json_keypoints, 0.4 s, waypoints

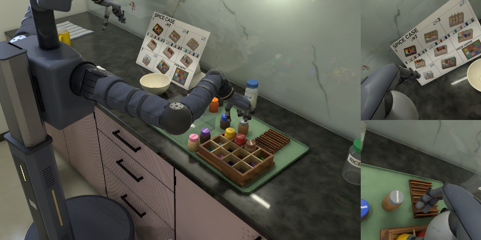R 470 -539 115, 1 0 -100, 75 -66 0, 48, tips 15 15 124, 24 78 125, 7 79 125, -10 40 65, -22 40 58. L 479 149 334, 0 0 -100, -100 0 0, 96, tips 15 12 123, 21 -106 124, 4 -106 125, -13 -107 122, -28 -104 102. Base. Camera -621 -1148 960, 63 52 -57, 64 -77 0
{"right": {"points": [469.1, -539.3, 235.1, 444.5, -516.3, 114.9, 495.8, -561.1, 115.2], "thumb": [15.1, 15.2, 123.9], "index": [23.7, 78.1, 124.9], "middle": [6.6, 78.5, 125.3], "ring": [-9.5, 40.3, 65.0], "little": [-21.7, 39.9, 57.6]}, "left": {"points": [479.2, 149.0, 453.5, 421.2, 149.0, 333.5, 537.2, 149.1, 333.5], "thumb": [15.1, 12.0, 123.1], "index": [21.1, -105.7, 124.2], "middle": [4.0, -106.2, 125.3], "ring": [-12.5, -106.9, 121.6], "little": [-28.1, -104.4, 102.2]}, "base": [0.0, 0.0, 0.000]}

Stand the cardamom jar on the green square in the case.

{"right": {"points": [546.3, -396.2, 236.3, 515.1, -383.1, 116.3, 578.5, -408.4, 116.4], "thumb": [14.8, 14.8, 123.9], "index": [23.6, 78.2, 124.9], "middle": [6.6, 78.4, 125.3], "ring": [-9.5, 40.2, 66.1], "little": [-21.2, 39.5, 58.6]}, "left": {"points": [479.2, 148.9, 453.5, 421.3, 148.9, 333.5, 537.3, 148.9, 333.5]}}
